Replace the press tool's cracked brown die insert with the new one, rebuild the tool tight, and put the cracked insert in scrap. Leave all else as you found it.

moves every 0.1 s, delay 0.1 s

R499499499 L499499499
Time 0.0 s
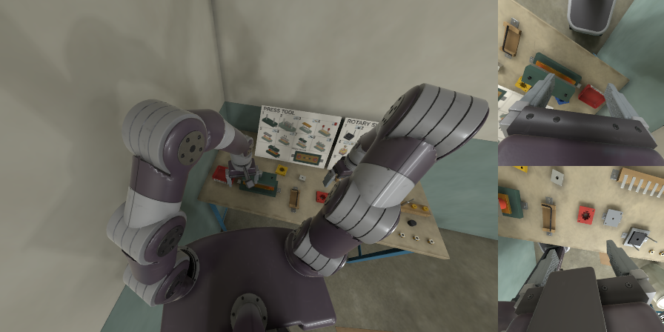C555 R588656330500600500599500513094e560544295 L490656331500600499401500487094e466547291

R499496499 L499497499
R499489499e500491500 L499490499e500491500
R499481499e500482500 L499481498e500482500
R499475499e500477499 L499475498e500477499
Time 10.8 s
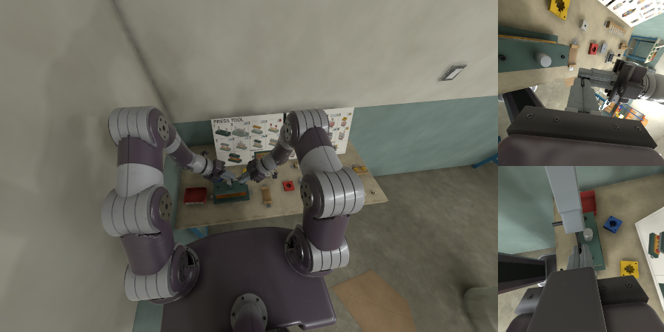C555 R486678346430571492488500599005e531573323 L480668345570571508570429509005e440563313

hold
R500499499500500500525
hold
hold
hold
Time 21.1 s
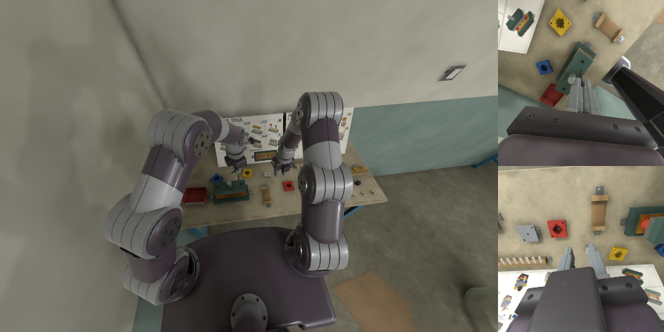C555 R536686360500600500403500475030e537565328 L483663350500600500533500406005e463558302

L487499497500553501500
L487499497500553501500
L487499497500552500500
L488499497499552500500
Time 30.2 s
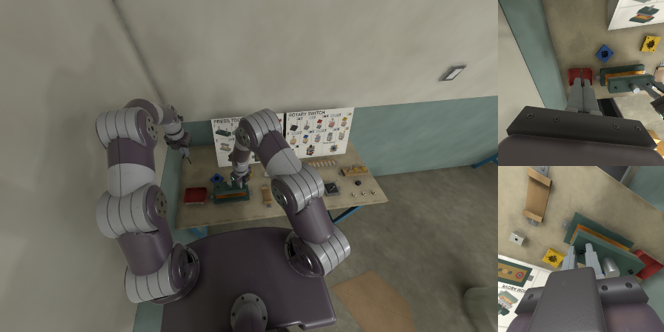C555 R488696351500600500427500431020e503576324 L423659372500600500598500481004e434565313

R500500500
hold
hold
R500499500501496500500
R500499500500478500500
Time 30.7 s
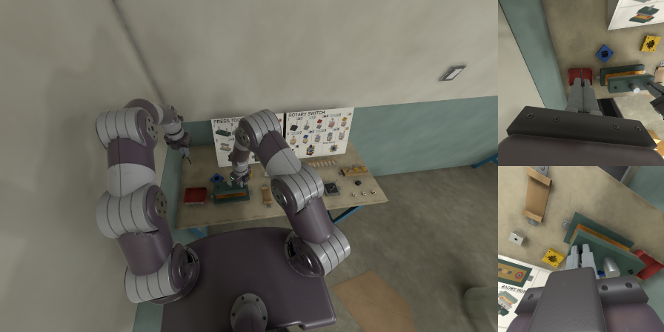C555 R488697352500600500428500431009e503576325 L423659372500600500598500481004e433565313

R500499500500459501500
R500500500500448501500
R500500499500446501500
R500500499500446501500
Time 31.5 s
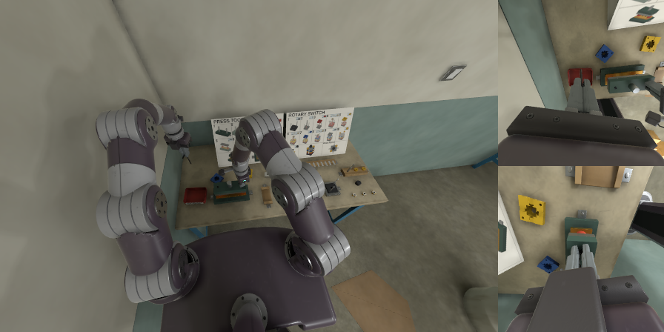C556 R488696352500600500555500417009e503576324 L423659372500600500598500481004e433565313

R500500498499447500500
R501500497499447500500
R501500497499447500500
R501500497499446500500
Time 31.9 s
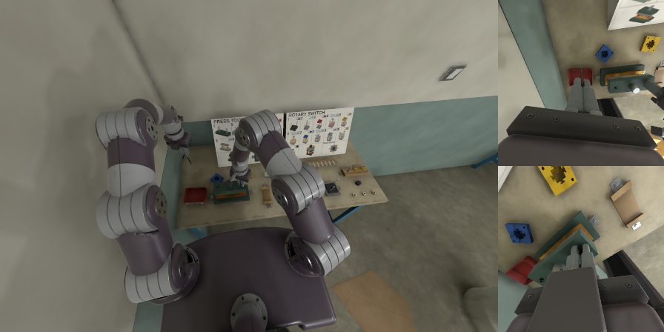C556 R487696352500600500598500480009e503576324 L423659372500600500598500481004e434565313

R501500497499446500500
R502500497499447500500
R502500497499447500500
R502500497500446500500
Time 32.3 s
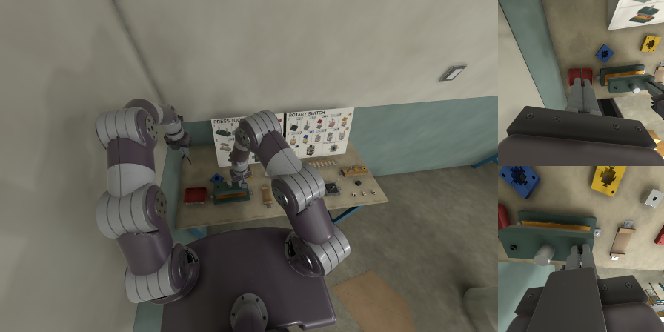C556 R487696352500600500583500556009e504576324 L423659372500600500598500481004e434565313

R502500497500446500500
R503500498499447500500
R503500498499447500500
R503500498500446500500
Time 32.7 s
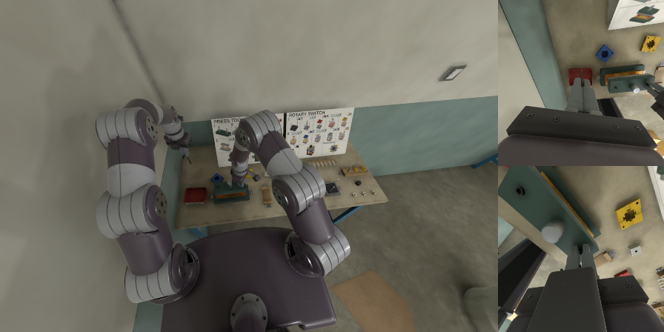C555 R487696352500600500520500598009e504576324 L423659372500600500598500481004e434565313

R503500498500446500500
R503500499500446500500
R503500499500446500500e498500503 Le500502501
R503500499501446500500
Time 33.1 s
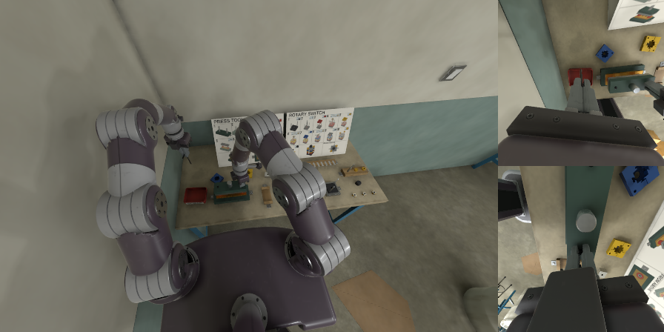C555 R487696352500600499444500583009e504576324 L423659372500600500598500481004e434565313

R503500500501446500500
R502500500500446500500
R502500500500450500500
R502500500500468500500
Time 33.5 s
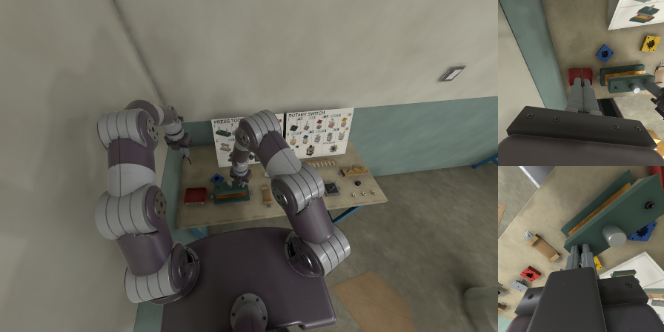C555 R487697352500600499402500518009e503577325 L423660372500600500598500481004e434566313

R502500500501488500510
R502500500501498500509
hold
R501500499500501500500
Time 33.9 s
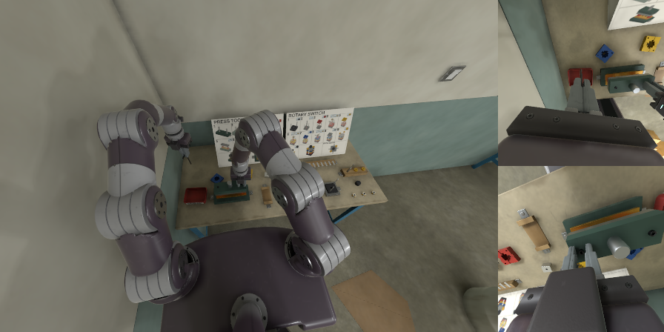C555 R488697352500600500400500499018e503577324 L423660372500600500598500481004e434566313

hold
hold
hold
hold
R501499499500522500500
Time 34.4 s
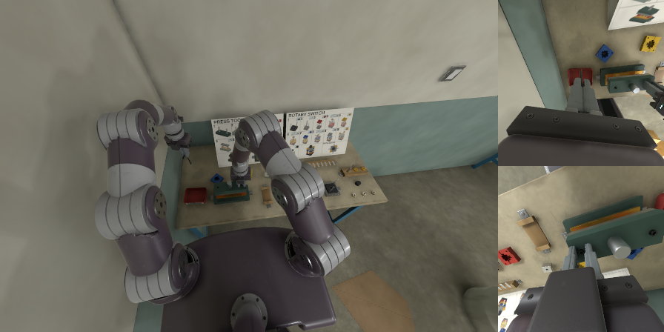C555 R488697352500600500400500500018e503577324 L423660372500600500598500481004e434565313

R501499499500544500500
R501499499500554500500
R501499499500554500500
R501499499500554500500
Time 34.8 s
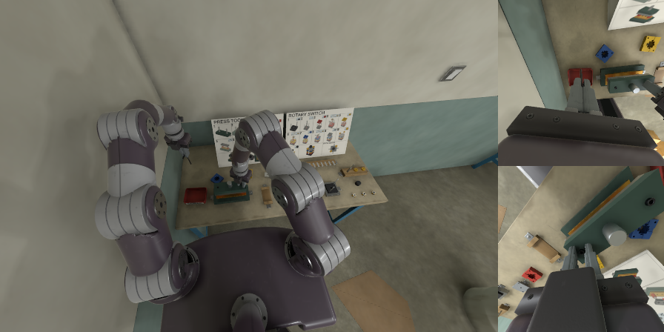C555 R488697352500600500418500557018e503577324 L423660372500600500598500481004e434565313

R501499499500554500500
R501499499500555500500
R500499499500554499500
R500499499500553499500
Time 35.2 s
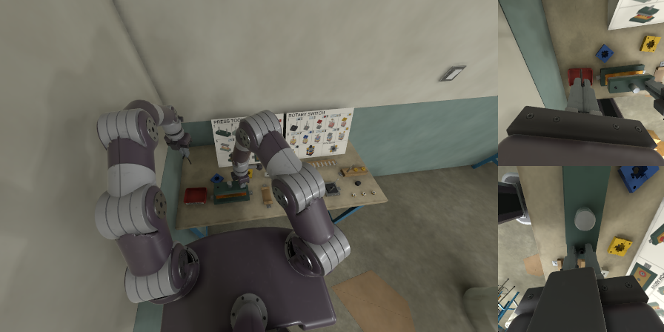C555 R488697352500600500484500599018e503577324 L423660372500600500598500481004e434565313

R500499499500554500500
R501499500501555500500
R501500499500555500500
R501500499500554500500
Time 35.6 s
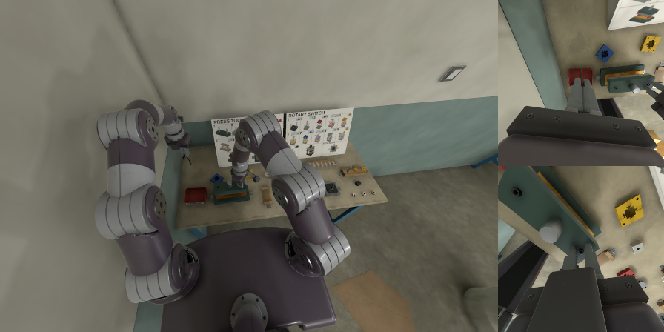C555 R488697352500600500567500574018e503577324 L423660372500600500598500481004e434565313

R501499499500554500500
R501499499500554500500
R501499499500554500500
R500499499501554500500
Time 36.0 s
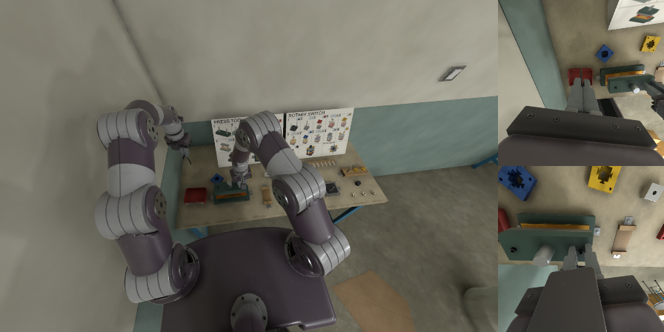C555 R488697352500600500599500515018e503577324 L423660372500600500598500481004e434565313

R500499499501555500500
R501499499500554500500
R501499499500554500500
R501499499500554500500
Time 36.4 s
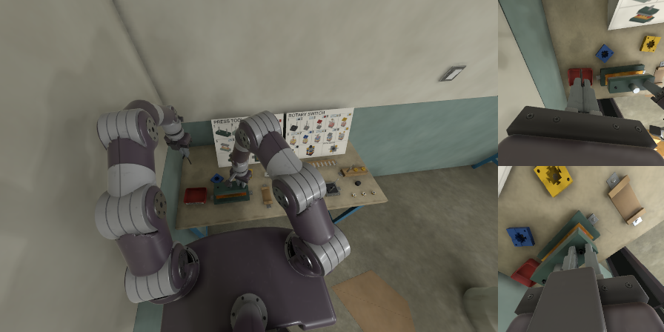C555 R488697352500600500573500431018e503577324 L423660372500600500598500481004e434565313

R501500499500554500500
R501500499501554500500
R501499499501554500500
R500499499500555500500
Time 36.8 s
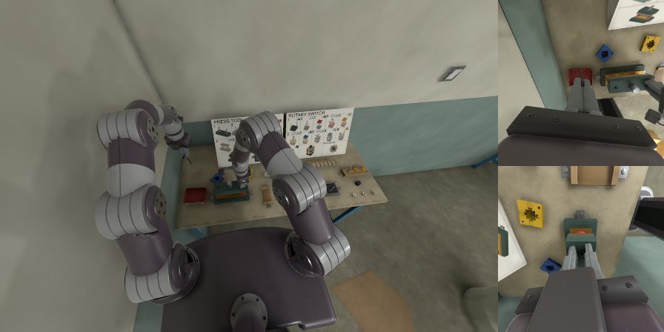C555 R488697352500600500512500401018e503577324 L423660372500600500598500481004e434565313

R500499499500551500500
R501499499500532500500
R501499499501512500500
hold
